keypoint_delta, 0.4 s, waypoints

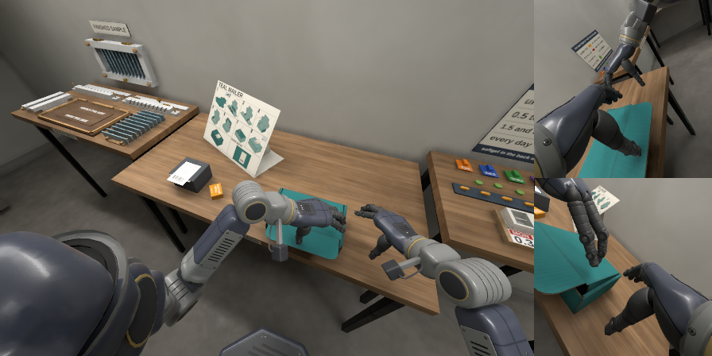R 274 504 274, -13 94 32, -10 -33 94, 96, tips 15 -13 123, 21 106 124, 4 106 125, -13 107 122, -28 105 102. L 139 479 257, 30 95 5, -94 31 -16, 96, tips 15 12 123, 21 -105 124, 4 -106 125, -12 -107 121, -28 -105 102. Base. Head 20 46. Camera 628, 0 72 70, 100 0 0

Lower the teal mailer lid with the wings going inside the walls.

R522505538407467462503530465i500500500m500500500r500500500l500500500 L494533494509501502506495501t501497500i500500499m500500500r500500500l500500500 B500500500 E499500
